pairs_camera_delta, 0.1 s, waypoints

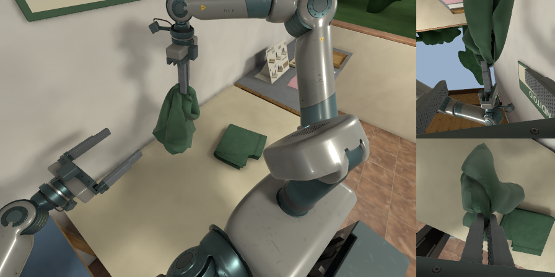R -86 -181 681, -6 66 75, 35 -69 63, 7. L -256 14 548, 56 -62 55, -83 -45 33, 128. Base. Camera 955, 5 -66 -75

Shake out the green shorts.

R: position x=+0 y=-1 z=-2 rotation rx=+0.0 ry=-0.4 rz=-0.4 grip=-7 | L: position x=+0 y=+0 z=+0 rotation rx=-0.2 ry=+0.1 rz=+0.1
